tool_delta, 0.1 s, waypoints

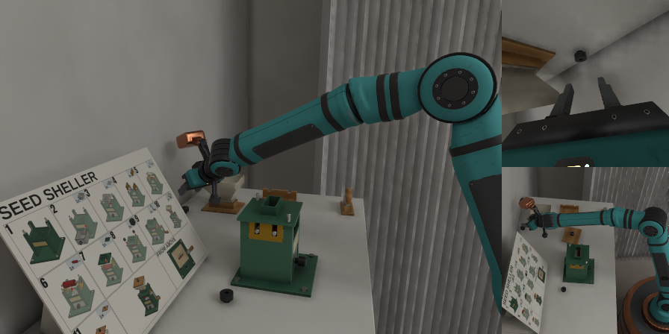R -186 359 1094, -54 59 60, -74 0 -67, 46. Camera 446, 0 25 97, 100 -1 0

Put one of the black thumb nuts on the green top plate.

R501499505500500499500
